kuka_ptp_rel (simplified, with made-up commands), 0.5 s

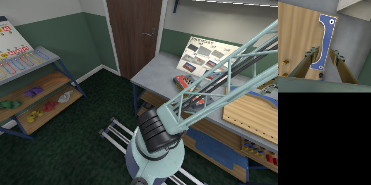R joints 125 41 83 1 57 -130, -465 -715 93, 2 1 -100, 9 -100 -1, 51. Torso joints 20. Base. Camera 23 147 595, 36 -52 -77, -83 -56 0

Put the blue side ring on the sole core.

PTP_REL {A1 0.11, A2 0.47, A3 -0.62, A4 -0.05, A5 0.19, A6 -0.76}
